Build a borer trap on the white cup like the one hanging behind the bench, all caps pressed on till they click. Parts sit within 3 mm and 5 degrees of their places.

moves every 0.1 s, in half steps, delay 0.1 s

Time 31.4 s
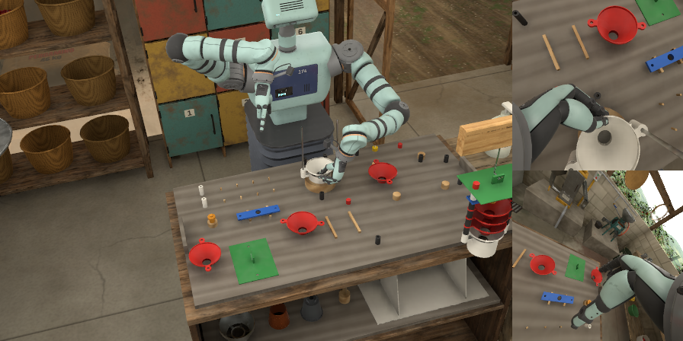C537 R485730619500600501475500403061t513489603i513589604m505537563e420687667 L530798630438558552483425564000t513467604i520459605m506456605e601771679

hold
R506510501499498494500t500503501i500498501 L500498502t502492498i499503499m499503499
R512524501501494488500t500508501i500492501 Lt501497499i500501499m500501499
R518540500502488482500t500511501i500489501 Lt500501500i500499500m500499500
R523554499502486476500t500512500i500488500 L500494502t500501500
R525564498503484472500t500511500i500488500 L500492500t500501499i500496501m500498500
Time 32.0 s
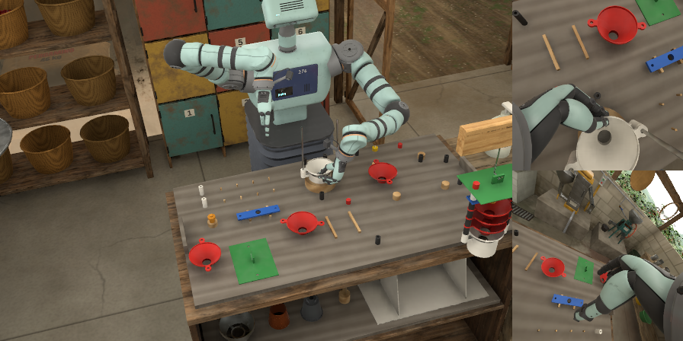C537 R488736619508600502479503402049t513497605i513581605m505537563e418691665 L530798630438558552483425564000t513468605i520459605m506455605e600771679

R530570497503480470500t500512500i500487500 L500492498t501501499i501495501m500497500
R532574497504480468500t500514500i500487500 L499488494t501505499i501491500m500494500
R532574497504480468500t500506500i500496500m500500499 L502482490t500510500i501485500m500491500
R532574496504480468500t501513498i501489498m500500497 L514472485t500510500i500488500m500493500
R532576496504482466500t499500500i500497500m500500499e486554480 L531462485t500505500i500492500
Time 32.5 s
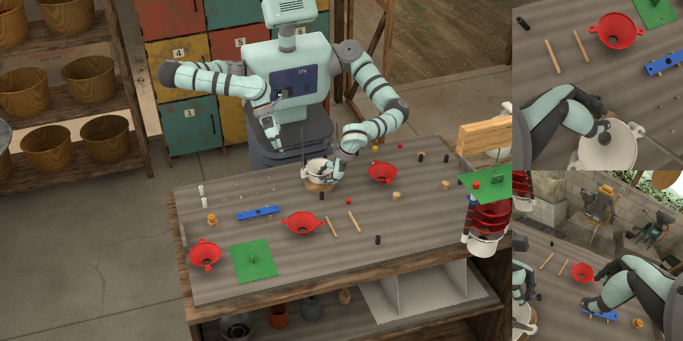C537 R498758617537593510501510400023t513514605i513564605m505537562e411705659 L530795628438558552483425564014t513476604i520450605m506448605e600769677

R532576497504482466500t500502500m500500501 L561462505t500499500
R533576498502480467500t500506499i500493499m500500501 L588466528e560488533
R533576498502480467500t500501500i499501500m500500501 L602468538e569492544
R533576498504480468500t500506499i500494499 L604470538e567486547
R530578495504482468500t500497501i500504501 L604476538
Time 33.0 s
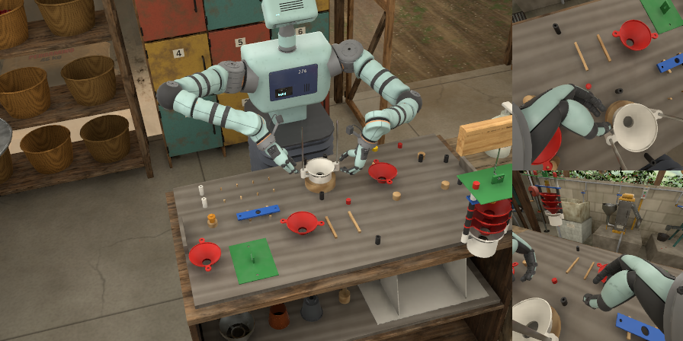C537 R507779616560577522522510403014t513520604i513557605m505537562e408721653 L551786631437559551483425564019t513477604i520445605m506445605e612764683

R526580494502482467500i500503501 L602480536
R524582496502482467500 L591488533
R523580498504482468500 L577494529
R521572497503484472500 L556496522e521500530
R519558497501486478500 L537500515
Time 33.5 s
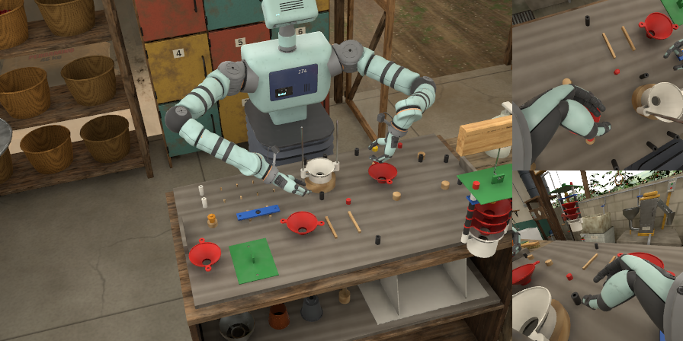C537 R515799615574558535540505408017t513518605i513560606m505537562e412741647 L573783639437559551483425564019t513477604i520445605m506445605e627759698

R513542499500490484500 L518500509
R508526500501494488500
R502512500
hold
hold
